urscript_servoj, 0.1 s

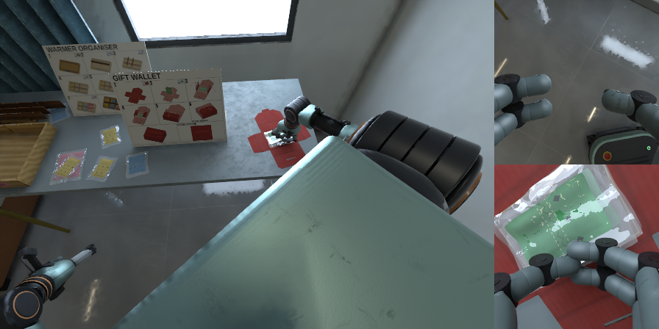R joints -10 47 84 41 -64 141, 408 -545 806, 20 -12 -97, -78 -61 -9, 0, tips 0 -5 129, 12 1 131, -12 2 130. L joints -13 15 124 17 -75 87, 468 252 934, 56 -12 -82, -21 -98 0, 40, tips 0 29 130, 12 -28 131, -12 -28 131. Torso joints 803. Base. Camera 101 -46 1548, 37 -34 -87, -68 -74 0
servoj([-0.1786, 0.8173, 1.4718, 0.7148, -1.1117, 2.4539]) # right
rq_move(255) # right
set_thumb([0.000, -0.005, 0.129]) # right
set_index([0.012, 0.001, 0.131]) # right
set_middle([-0.012, 0.002, 0.130]) # right
servoj([-0.2207, 0.2585, 2.1666, 0.3006, -1.3134, 1.5156]) # left
rq_move(174) # left
set_thumb([0.000, 0.029, 0.130]) # left
set_index([0.012, -0.028, 0.131]) # left
set_middle([-0.012, -0.028, 0.131]) # left
set_torso([0.803])
set_base([0.000, 0.000, 0.0000])

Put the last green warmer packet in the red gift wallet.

servoj([-0.1709, 0.8011, 1.4491, 0.7121, -1.1080, 2.4393]) # right
set_thumb([0.000, -0.002, 0.128]) # right
set_index([0.012, -0.003, 0.129]) # right
set_middle([-0.012, 0.001, 0.129]) # right
set_base([0.000, 0.000, -0.0001])
